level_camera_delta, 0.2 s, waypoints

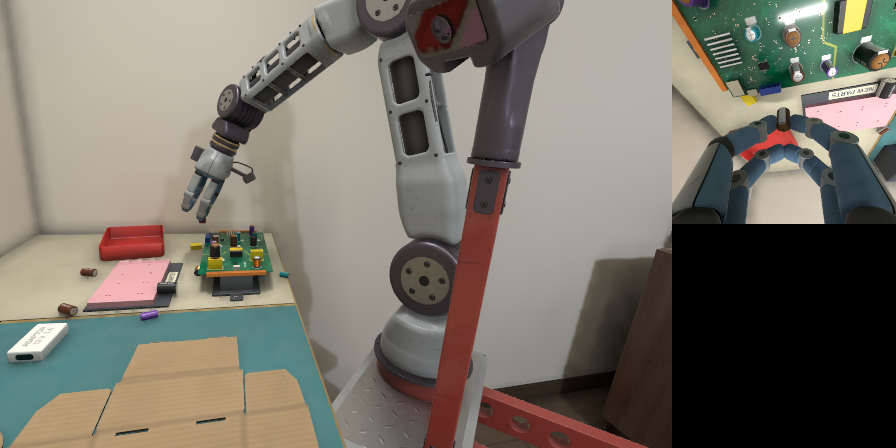R -305 209 798, -40 92 -5, 10 -1 -100, 10, tips 18 -13 146, 18 13 146, -18 5 144, -18 -5 144. Base. Camera 1129, 2 26 96, 100 -8 0

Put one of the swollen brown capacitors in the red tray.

R438500513500500501490t500518492i500478489m500482490r500518490 B500500500
